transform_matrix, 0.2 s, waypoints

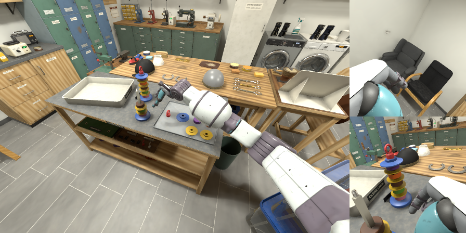R 834 94 174, 5 64 -76, 100 -7 1, 51, tips 22 11 153, 22 109 155, 8 54 92. L 498 492 619, 70 49 -52, 57 -82 0, 119, tips 21 13 152, 30 -130 154, 6 -130 154. Base. Head -2 45. Camera 158 -3 688, 71 -3 -70, -4 -100 0
right matrix: 0.049 0.998 0.049 0.834 0.763 -0.069 0.642 0.094 0.644 0.006 -0.765 0.174; gripper: 0.051; thumb: 0.022 0.011 0.153; index: 0.022 0.109 0.155; middle: 0.008 0.054 0.092
left matrix: 0.427 0.574 0.699 0.498 0.296 -0.819 0.491 0.492 0.854 -0.002 -0.520 0.619; gripper: 0.119; thumb: 0.021 0.013 0.152; index: 0.030 -0.130 0.154; middle: 0.006 -0.130 0.154
base: 0.000 0.000 0.000
head: -0.038 0.779

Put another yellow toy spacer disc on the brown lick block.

right matrix: 0.049 0.997 0.054 0.812 0.753 -0.072 0.654 0.048 0.656 0.008 -0.755 0.155; gripper: 0.035; thumb: 0.024 0.022 0.136; index: 0.022 0.098 0.146; middle: 0.009 0.054 0.093
left matrix: 0.426 0.573 0.700 0.498 0.297 -0.820 0.490 0.492 0.855 -0.001 -0.519 0.619
base: 0.000 0.000 -0.001
